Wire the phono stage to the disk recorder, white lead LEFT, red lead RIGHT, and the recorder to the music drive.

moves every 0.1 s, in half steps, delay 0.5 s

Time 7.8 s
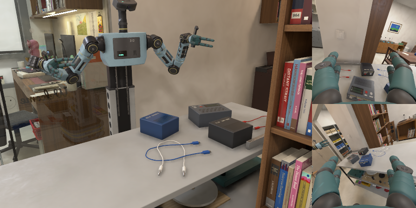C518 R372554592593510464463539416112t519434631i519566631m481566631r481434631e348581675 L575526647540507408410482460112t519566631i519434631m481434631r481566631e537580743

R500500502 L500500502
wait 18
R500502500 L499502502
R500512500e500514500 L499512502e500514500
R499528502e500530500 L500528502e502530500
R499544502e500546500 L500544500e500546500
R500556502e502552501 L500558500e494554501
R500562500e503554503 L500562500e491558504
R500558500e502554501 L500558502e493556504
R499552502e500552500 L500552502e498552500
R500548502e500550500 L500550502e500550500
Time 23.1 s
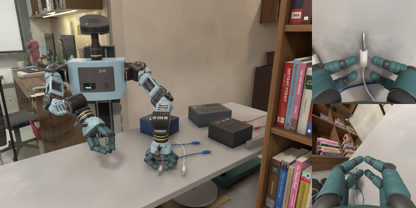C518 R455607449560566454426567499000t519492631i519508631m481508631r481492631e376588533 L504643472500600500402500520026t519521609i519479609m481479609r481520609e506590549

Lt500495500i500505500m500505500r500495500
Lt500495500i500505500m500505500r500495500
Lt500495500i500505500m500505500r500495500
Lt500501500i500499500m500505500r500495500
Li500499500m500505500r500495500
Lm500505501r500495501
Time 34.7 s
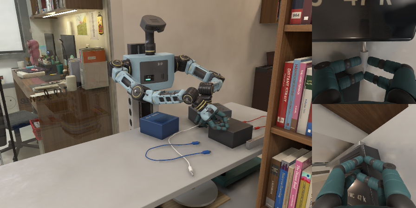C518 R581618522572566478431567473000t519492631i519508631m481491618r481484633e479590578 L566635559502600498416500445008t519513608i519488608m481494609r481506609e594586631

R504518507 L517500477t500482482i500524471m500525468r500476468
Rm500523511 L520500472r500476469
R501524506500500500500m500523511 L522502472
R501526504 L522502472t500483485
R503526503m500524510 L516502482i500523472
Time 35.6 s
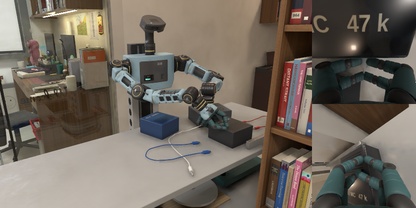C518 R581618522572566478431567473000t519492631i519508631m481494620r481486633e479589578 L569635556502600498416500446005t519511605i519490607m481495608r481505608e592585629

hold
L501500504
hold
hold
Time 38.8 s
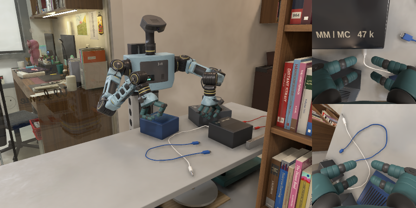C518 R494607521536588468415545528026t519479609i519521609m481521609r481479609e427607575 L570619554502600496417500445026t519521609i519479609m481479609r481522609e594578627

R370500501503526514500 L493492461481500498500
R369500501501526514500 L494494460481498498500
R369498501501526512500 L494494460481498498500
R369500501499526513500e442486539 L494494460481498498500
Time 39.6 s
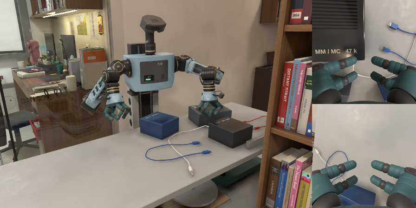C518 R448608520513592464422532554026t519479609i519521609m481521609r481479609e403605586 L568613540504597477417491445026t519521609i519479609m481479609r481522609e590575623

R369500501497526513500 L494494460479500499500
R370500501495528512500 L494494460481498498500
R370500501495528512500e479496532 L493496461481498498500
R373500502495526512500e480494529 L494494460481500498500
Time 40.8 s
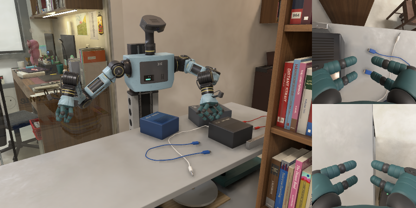C518 R385609518482590459447526581026t519479609i519521609m481521609r481479609e388603603 L565610518508586449417477449026t519521609i519479609m481479609r481522609e584575618

R483498504499504502500
L500498500
hold
R500498502
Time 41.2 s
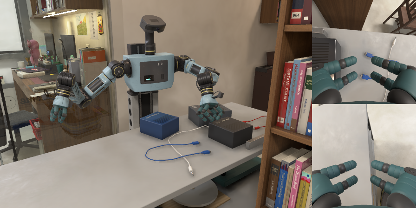C518 R378609518478588459450526583026t519479609i519521609m481521609r481479609e387603604 L564610514508583445417475451026t519521609i519479609m481479609r481522609e582576617

hold
hold
hold
R505498503 L501498504
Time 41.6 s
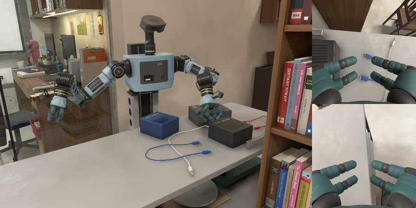C518 R376609518476588459451526583026t519479609i519521609m481521609r481479609e387603604 L564610513508582444417474451026t519521609i519479609m481479609r481522609e582576617

hold
R505498503
L501498504
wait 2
B500500502
B500498509
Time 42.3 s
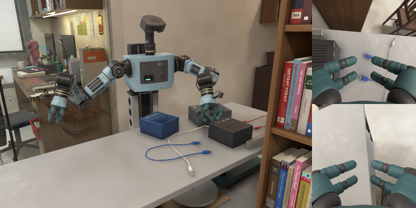C518 R376609518476588459451526583026t519479609i519521609m481521609r481479609e387603604 L564610513508582444417474451026t519521609i519479609m481479609r481522609e582576617

B499496519
B498494530
R500498502 B498492539
B498490548
B498488557
B497487564
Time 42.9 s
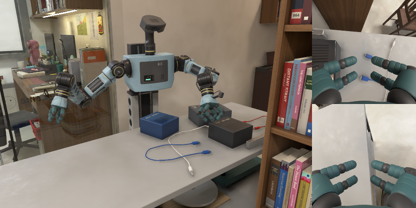C518 R379609516477588458450526582026t519479609i519521609m481521609r481479609e388603602 L566610514509582444417474450026t519521609i519479609m481479609r481522609e582576619

B497486570
B497485575
B497484579
B496484581
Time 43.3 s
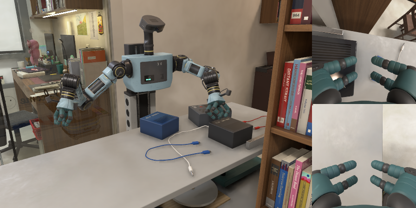C518 R394609503482588456440526576026t519479609i519521609m481521609r481479609e394603588 L580609525516582445424474440026t519521609i519479609m481479609r481522609e584576632

B496484582
B497483582
B497483581
B497484578
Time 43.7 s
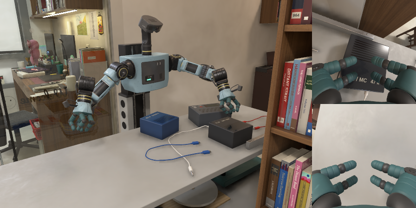C518 R425609486492588453425526561026t519479609i519521609m481521609r481479609e407603568 L602609546527582450439474425026t519521609i519479609m481479609r481522609e583576653

B497485574
B497486569
B497488562
B497490554
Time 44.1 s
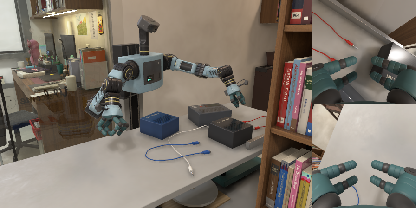C518 R463609475503588453413526542026t519479609i519521609m481521609r481479609e426603551 L621609576538582458458474413026t519521609i519479609m481479609r481522609e576576675

B498491546
B498492537
B499494528
B499497517
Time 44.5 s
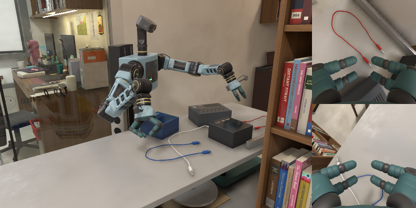C518 R498609473513588454406526522026t519479609i519521609m481521609r481479609e445603539 L631610605546582467478474406026t519521609i519479609m481479609r481522609e567576692

B500499507
hold
hold
hold
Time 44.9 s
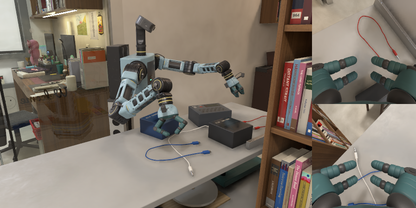C518 R518609475518588456404526511026t519479609i519521609m481521609r481479609e455603536 L634610623550582472489474404026t519521609i519479609m481479609r481522609e561576699

R504508499505498503500
R507518496510496508500
R516534490519492512500
R521544485525488517500
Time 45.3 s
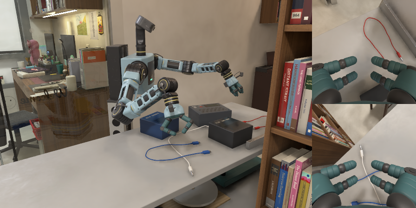C518 R523609476520588457404526508026t519479609i519521609m481521609r481479609e458603535 L634610627551582474492474404026t519521609i519479609m481479609r481522609e559576701

R524554482531486519500
R524558482533484519500
R524560480533484519500
R524562480533484517500
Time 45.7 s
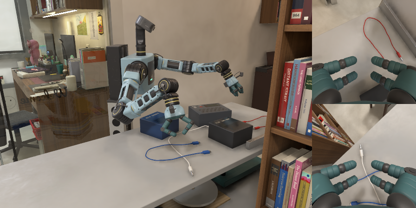C518 R524611476518590461403523507026t519479609i519521609m481521609r481479609e460601533 L634609627551582474492474404026t519521609i519479609m481479609r481522609e559576701

R522568480530486515500
R519572485526488512500
R513570493516492506500
R506560499
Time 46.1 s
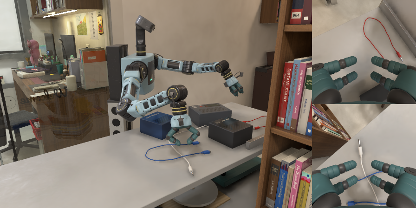C518 R528622473509597480401510502026t519479609i519521609m481521609r481479609e468594528 L634610627551582474492474404026t519521609i519479609m481479609r481522609e559576701

R500550502500498500500
R499538502
R499522502
hold
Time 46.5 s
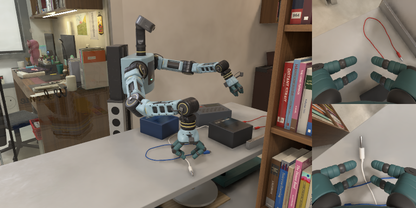C518 R532634470501600499400501495026t519479609i519521609m481521609r481479609e481589527 L634610627551582474492474404026t519521609i519479609m481479609r481522609e559576701

hold
hold
Rt500505500i500495500m500495500r500505500
hold
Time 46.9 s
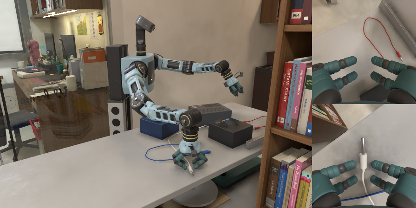C518 R532643469500600500400500494026t519479609i519521609m481521609r481479609e483591528 L634609627551582474492474404026t519521609i519479609m481479609r481522609e559576701

hold
Rt500505500i500495500m500496500r500504500
R499500502m500496501r500504501
Rt500504501i500496501m500496501r500504501
Rm500496501r500504501
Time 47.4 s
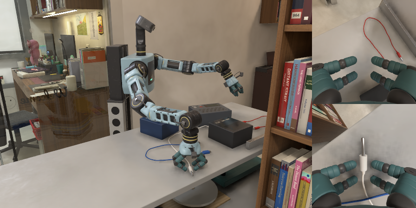C518 R532644469500600500400500494025t519480609i519520609m481520609r481480609e483591528 L634610627551582474492474404026t519521609i519479609m481479609r481522609e559576701

Rt500499500i500501500m500495500r500505500
Rm500495500r500505500
Rm500495500r500505500
Rm500495500r500505500
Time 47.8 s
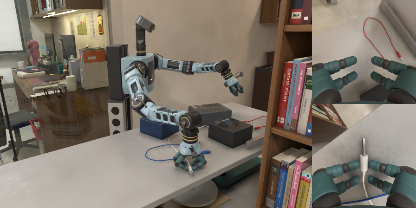C518 R532644469500600500400500494013t519486609i519514609m481514608r481485608e483591528 L634610627551582474492474404026t519521609i519479609m481479609r481522609e559576701

Rm500495500r500505500
Rt500501499i500498499m500498498r500502498
Rt500504498i500494497m500494495r500506495
Rt500506496i500490494m500491492r500509492
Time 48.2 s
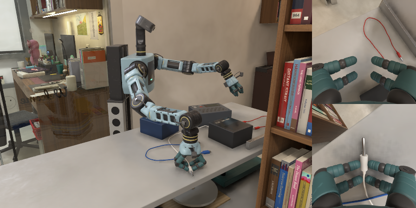C518 R532644469500600500400500494012t519486609i519514609m481509609r481491609e483591528 L634610627551582474492474404026t519521609i519479609m481479609r481522609e559576701

Rm500490493r500510493
R499498504t500505497
R499482504
R499464502
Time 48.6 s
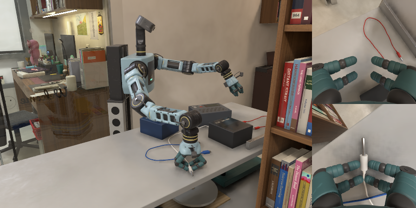C518 R532643469500600500400500494013t519486609i519515609m481508610r481491610e483591528 L634610627551582474492474404026t519521609i519479609m481479609r481522609e559576701

R499436502
R498416507
R502404526502494500500
R506408552501486498500e475490492
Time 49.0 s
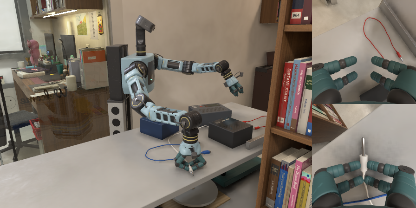C518 R532644469500600500400500494008t519488607i519512607m481507608r481492609e483591528 L634610627551582474492474404026t519521609i519479609m481479609r481522609e559576701

R514432583503478495500e455502494
R518458607502472493500e439502494
R520480623504468493500e435494493
R523488630504466493500e437480493
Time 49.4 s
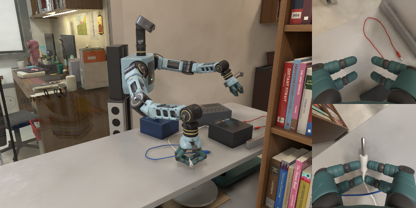C518 R533635469500600500400500494008t519488608i519512607m481507609r481492609e482589527 L634610627551582474492474404026t519521609i519479609m481479609r481522609e559576701

R524490632504464491500e446470490
R524492634506464490500e462478495
R524492634506464490500e477492499
R524492632504466491500 L498498500
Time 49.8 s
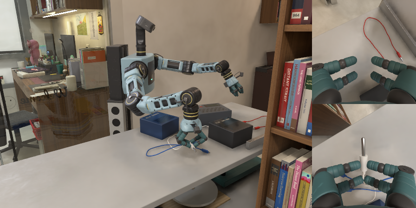C518 R535622481503600500402503483008t519488608i519512607m481507609r481492609e475588526 L634610627551582474492474404026t519521609i519479609m481479609r481522609e559576701

R524492632504466491500
R523492630504466491500
R523492630502464489500
R523490630502464489500
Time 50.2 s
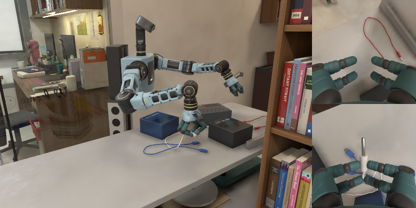C518 R540620506508600501409508460008t519488608i519512607m481507609r481492609e463584524 L634610627551582474492474404026t519521609i519479609m481479609r481522609e559576701

R524490632502466489500
R526490632502466489500
R526490632500466490500
R525490630499466488500
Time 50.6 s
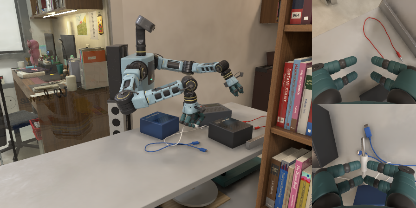C518 R544619526512599504418512444008t519488608i519512607m481507609r481492609e464586525 L634610627551582474492474404026t519521609i519479609m481479609r481522609e559576701

R525490630499466488500
R526490632499466488500 L496498501
R526490632497466488500
R526490632497466488500
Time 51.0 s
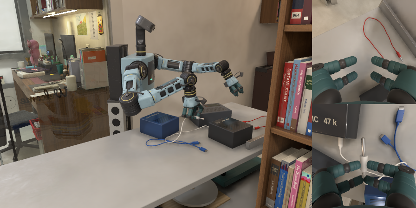C518 R548617548516598506432515428008t519488608i519512607m481507609r481492609e469588526 L634609627551582474492474404026t519521609i519479609m481479609r481522609e559576701

R525490630497466488500
R525490630497466488500
R525490630495466487500
R523490628495466487500
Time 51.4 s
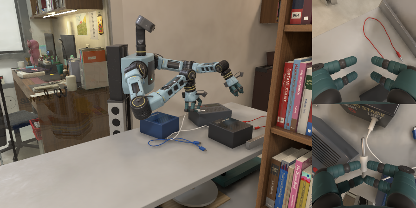C518 R553616573522597508451518415008t519488608i519512607m481507609r481492609e486597532 L634609626551582474492474404026t519521609i519479609m481479609r481522609e559576701

R522490626495468487500
R521490619495470489500
R517492597496476491500
R514494573498480492500
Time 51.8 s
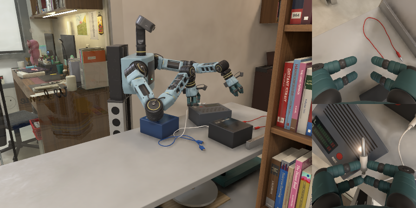C518 R557614593526596510468518407008t519488608i519512607m481507609r481492609e498601540 L634609626551582474492474404026t519521609i519479609m481479609r481522609e559576701

R508496550499486494500
R505496536501490496500e519492518
R505496528499494496500 L498500499
R504498526499494496500
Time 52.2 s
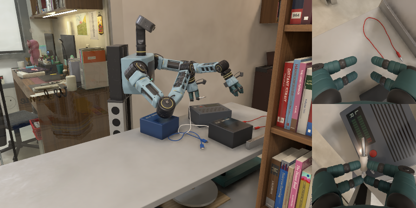C518 R562613617531594512491515402008t519488608i519512607m481507609r481492609e515602556 L634609627551582474492474404026t519521609i519479609m481479609r481522609e559576701

R502498518
hold
L496498501
hold
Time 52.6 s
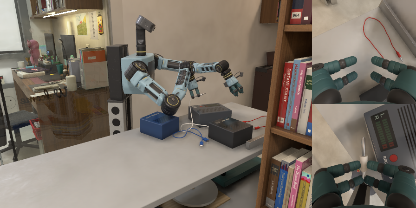C518 R564612626532594513499514401008t519488608i519512607m481507609r481492609e518601560 L634609627551582474492474404026t519521609i519479609m481479609r481522609e559576701

hold
hold
hold
hold
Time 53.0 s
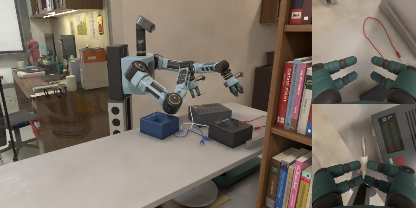C518 R564612629533593514502514401008t519488608i519512607m481507609r481492609e520600562 L634610626551582474492474404026t519521609i519479609m481479609r481522609e559576701

R498500499
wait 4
B500503496
B501509489
B501517480
